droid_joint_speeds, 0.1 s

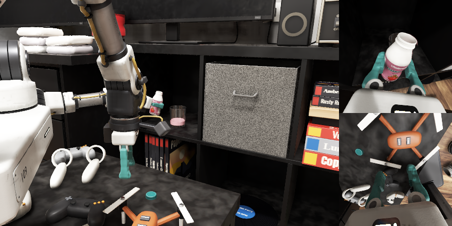R joints -9 30 31 124 -28 33 -104, 328 29 185, 0 0 -100, -26 -97 0, 48. L joints 100 124 93 91 14 -31 37, 511 595 186, 79 51 -34, 49 -86 -15, 39. Torso joints 295. Camera 282 -530 462, 24 93 -27, 97 -25 1

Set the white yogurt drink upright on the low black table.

[0.00, 0.00, 0.00, 0.00, 0.00, 0.00, 0.00, 0.33, 0.00, -0.26, -0.33, 0.33, 0.52, 0.18, -0.11, 1.00, 0.000]
